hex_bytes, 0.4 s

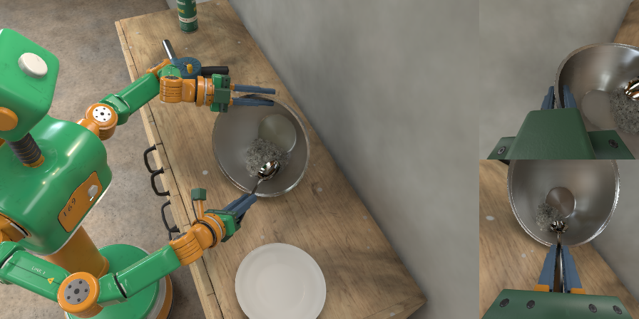R 21 810 494, 55 40 73, 81 -47 -35, 12. L 71 655 680, 98 17 6, -10 83 -55, 16. Camera 878, 0 80 60, 100 0 0

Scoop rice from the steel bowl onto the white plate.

78780189F74E805592E70800800800800800800FF0
